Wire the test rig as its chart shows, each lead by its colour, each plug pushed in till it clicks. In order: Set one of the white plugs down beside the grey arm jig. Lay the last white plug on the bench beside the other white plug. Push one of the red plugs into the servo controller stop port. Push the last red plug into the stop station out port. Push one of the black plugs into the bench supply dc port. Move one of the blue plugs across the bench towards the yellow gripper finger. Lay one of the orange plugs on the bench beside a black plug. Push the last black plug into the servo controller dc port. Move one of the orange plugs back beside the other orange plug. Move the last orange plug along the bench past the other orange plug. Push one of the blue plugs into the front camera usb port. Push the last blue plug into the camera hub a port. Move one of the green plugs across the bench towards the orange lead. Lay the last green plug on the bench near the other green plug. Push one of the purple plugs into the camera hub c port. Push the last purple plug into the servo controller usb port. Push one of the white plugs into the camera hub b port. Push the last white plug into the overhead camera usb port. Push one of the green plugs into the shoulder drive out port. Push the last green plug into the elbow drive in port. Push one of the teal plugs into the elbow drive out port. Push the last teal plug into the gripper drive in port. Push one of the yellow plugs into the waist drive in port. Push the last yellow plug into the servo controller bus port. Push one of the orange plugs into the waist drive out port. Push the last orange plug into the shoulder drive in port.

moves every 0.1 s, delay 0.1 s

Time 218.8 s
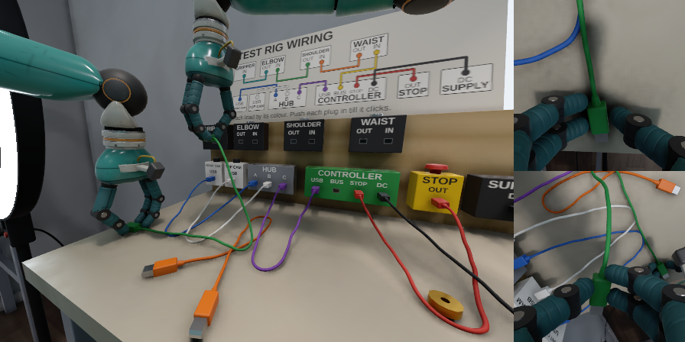C509 R472495338493599508427500431008t500487645i512513646m488513647e543452304 L434539330492599507456502410018t500518645i512482646m488484647e379466284 E500509

L499502501500498500500
L499502501500498500500i500499501
L499502500500497500500
L499502500i500500501
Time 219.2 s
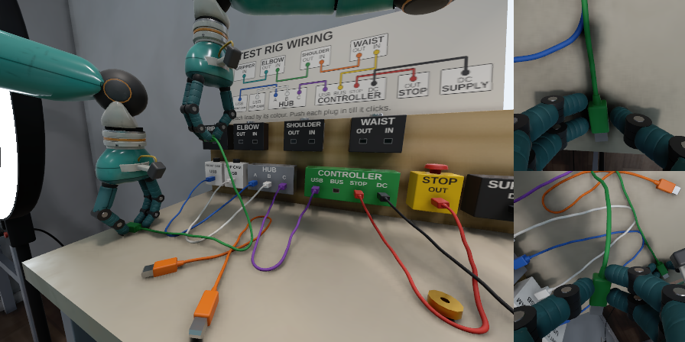C509 R472495338493599508427500431008t500487645i512513646m488513647e543452304 L434539330492599506459502409018t500518645i512482646m488484647e379466284 E500509

L498502501500498500500
hold
L499502500500499501500
hold
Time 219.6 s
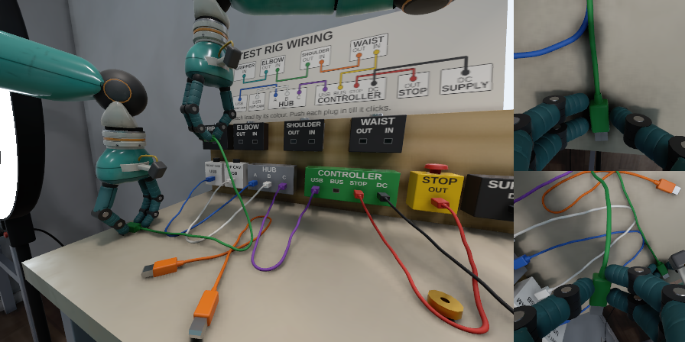C509 R472495338493599508427500431008t500487645i512513646m488513647e543452304 L434539330492599506461502408017t500518645i512483647m488484647e379466284 E500509

hold
L500502500
L501502500500501500500
hold
hold
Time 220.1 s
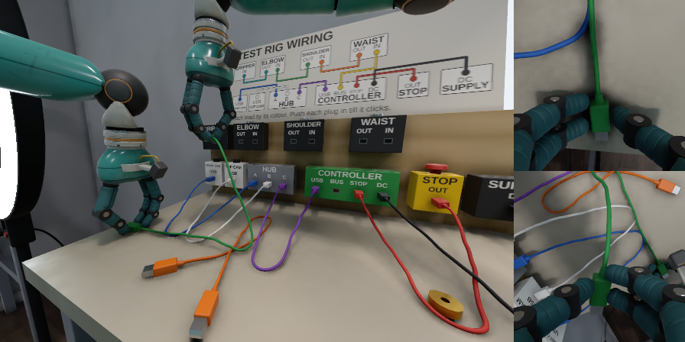C509 R472495338493599508427500431008t500487645i512513646m488513647e543452304 L434539330491599506461502408017t500518645i512483647m488484647e379466284 E500509

Lt500496500i500504500m500504500
Lt500495500i500505500m500505500
Lt500495500m500505500
Lt500495498i500504498m500503498
